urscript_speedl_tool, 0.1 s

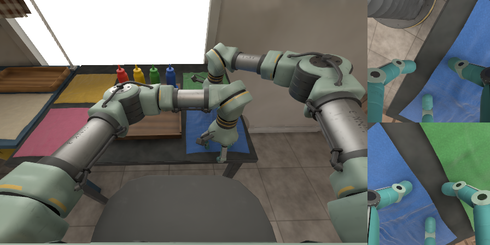R 122 494 522, 0 100 9, 86 -5 51, 60, tips 0 -36 147, 26 15 147, -41 27 146. L 125 494 275, 0 100 -9, -87 4 49, 62, tips 0 40 147, 26 -15 146, -40 -26 146. Base. Head 0 50. Camera 510, 0 77 64, 100 0 0

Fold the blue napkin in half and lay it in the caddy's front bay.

speedl(in_tool([-0.005, -0.006, -0.001, 0.00, 0.00, 0.00]), a=5) # right
rq_move(157) # right
set_thumb([0.000, 0.010, 0.001]) # right
set_index([-0.011, -0.006, 0.000]) # right
set_middle([0.000, 0.000, 0.000]) # right
speedl(in_tool([-0.001, 0.010, -0.011, 0.00, 0.00, 0.00]), a=5) # left
rq_move(153) # left
set_thumb([0.000, 0.000, 0.000]) # left
set_index([-0.012, 0.010, 0.000]) # left
set_middle([0.000, 0.000, 0.000]) # left
set_base([0.000, 0.000, 0.00])
set_head([0.00, 0.00])
